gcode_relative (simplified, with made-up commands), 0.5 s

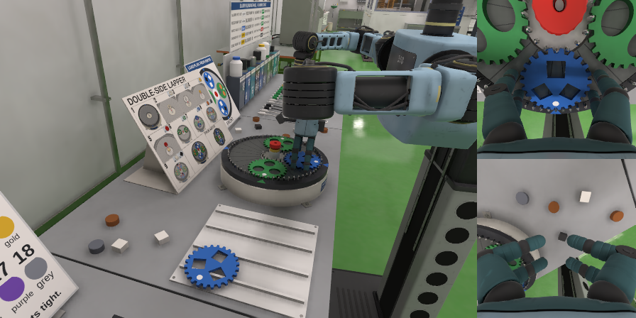R 342 -311 153, 0 1 -100, -72 -69 0, 26, tips 19 -21 109, 19 21 109, -19 21 109, -19 -21 109. L 317 -14 79, 0 0 -100, -13 -99 0, 111, tips 19 63 131, 19 -64 131, -19 -63 132, -19 61 132. Base. Camera 376 834 503, 14 -87 -47, -98 -17 3

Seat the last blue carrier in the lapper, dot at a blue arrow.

T1 G91 G1 X0.0 Y-0.3 Z-0.1 A0.0 B0.0 C0.0 S25.7
T2 G91 G1 X14.5 Y51.8 Z46.5 A-0.1 B-0.1 C5.9 S111.7
T2 M100 (thumb) 0.1 3.7 -0.1
T2 M100 (index) 0.0 -1.6 -0.1
T2 M100 (middle) 0.0 -2.5 -0.3
T2 M100 (ring) 0.0 4.2 -0.7
